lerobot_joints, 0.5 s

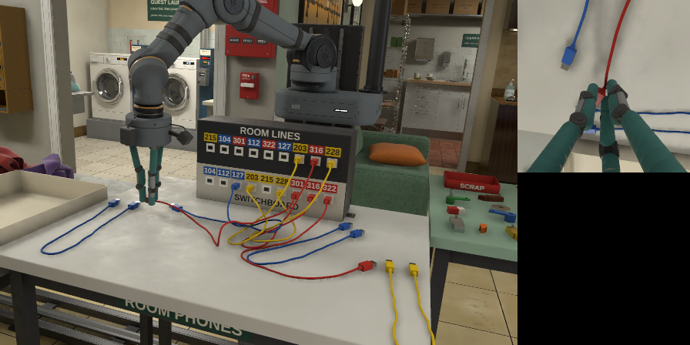R joints -8 46 62 77 -21 51 -3, 549 -267 48, -8 -5 -100, 67 74 -9, 17. Torso joints 851. Base. Camera 1434 292 396, -92 -30 -26, -32 94 5
{"j1.pos": -8.5, "j2.pos": 45.9, "j3.pos": 61.8, "j4.pos": 76.8, "j5.pos": -21.0, "j6.pos": 50.7, "j7.pos": -3.0, "grip.pos": 13, "t1.pos": 851.5, "forward.pos": 0.0, "left.pos": 0.0, "turn_left.pos": 0.0}

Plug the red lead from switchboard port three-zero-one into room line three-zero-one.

{"j1.pos": 0.0, "j2.pos": 38.3, "j3.pos": 59.5, "j4.pos": 74.8, "j5.pos": -18.4, "j6.pos": 74.1, "j7.pos": -10.4, "grip.pos": 8, "t1.pos": 851.5, "forward.pos": 0.0, "left.pos": 0.0, "turn_left.pos": 0.0}
